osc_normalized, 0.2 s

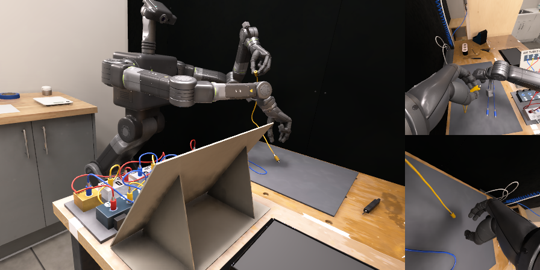R 653 59 981, 16 -14 -98, 65 76 0, 34, tips 15 22 124, 24 71 125, 6 71 125, -10 41 66, -21 39 60. L 500 140 1237, -2 -53 -85, -100 3 0, 9, tips 15 -34 124, 23 -59 125, 7 -58 125, -10 -43 56, -22 -42 51. Base. Camera 818 -949 1292, -43 84 -32, 87 48 8

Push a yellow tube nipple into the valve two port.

[0.009, 0.029, -0.041, 0.042, -0.053, 0.000, 0.30, 0.000, 0.000, 0.000, 0.000, 0.000, 0.000, 0.000, 0.000, 0.000, 0.000, 0.000, 0.000, 0.000, 0.000, 0.000, 0.000, 0.002, 0.000, 0.000, 0.000, 0.000, 1.00, 0.000, 0.000, 0.000, 0.000, 0.000, 0.000, 0.000, 0.000, 0.000, 0.000, 0.000, 0.000, 0.000, 0.000, 0.000, 0.000, 0.000, 0.000]
